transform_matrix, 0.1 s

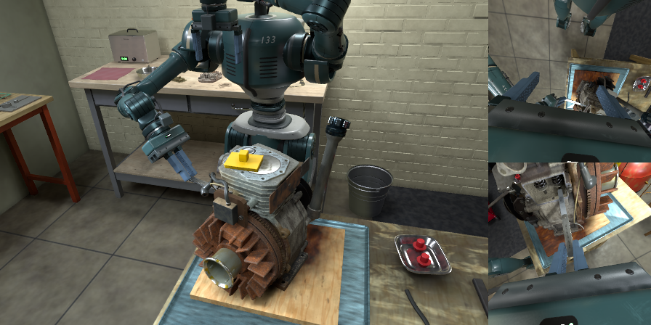R 521 -2 219, 12 66 -74, 99 -17 0, 13. L 288 -20 454, 0 0 -100, 0 100 0, 110. Base. Camera 1128 456 697, -77 -38 -52, -42 91 -5
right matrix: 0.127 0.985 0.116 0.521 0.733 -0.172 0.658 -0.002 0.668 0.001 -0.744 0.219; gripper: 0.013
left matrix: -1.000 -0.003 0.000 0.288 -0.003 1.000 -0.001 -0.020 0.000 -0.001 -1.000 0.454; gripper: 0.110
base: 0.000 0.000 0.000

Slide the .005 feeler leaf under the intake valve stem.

right matrix: 0.127 0.985 0.116 0.521 0.733 -0.172 0.658 0.001 0.669 0.001 -0.744 0.220; gripper: 0.000
